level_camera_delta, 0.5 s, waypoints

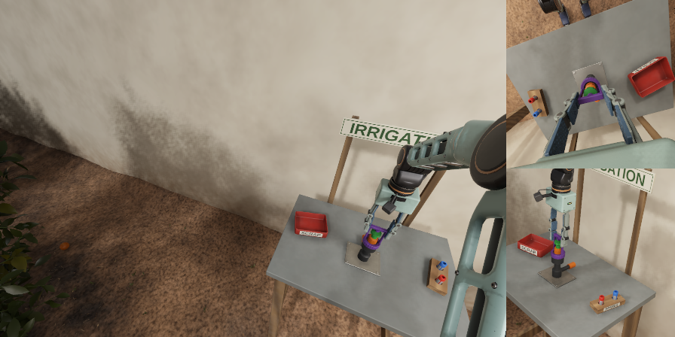R 412 600 457, 0 100 0, -89 0 47, 50. Base. Camera 1555, 0 61 80, 100 0 0

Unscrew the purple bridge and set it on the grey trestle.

R503500501499370499488 B500500500
